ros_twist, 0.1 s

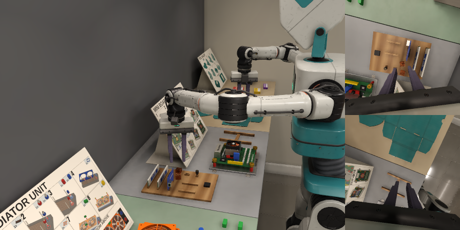R 370 -310 168, 0 0 -100, -97 -23 0, 26. L 557 213 98, 1 0 -100, 93 38 0, 38. Base. Camera 190 1304 722, 31 -88 -36, -95 -32 -3

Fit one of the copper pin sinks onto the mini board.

right_twist: {linear: {x: 0.000, y: 0.000, z: 0.000}, angular: {x: 0.00, y: 0.00, z: 0.00}}
right_gripper: {position: 0.026}
left_twist: {linear: {x: -0.003, y: 0.007, z: -0.076}, angular: {x: 0.00, y: 0.00, z: 0.00}}
left_gripper: {position: 0.038}
cmd_vel: {linear: {x: 0.000, y: 0.000}, angular: {z: 0.00}}
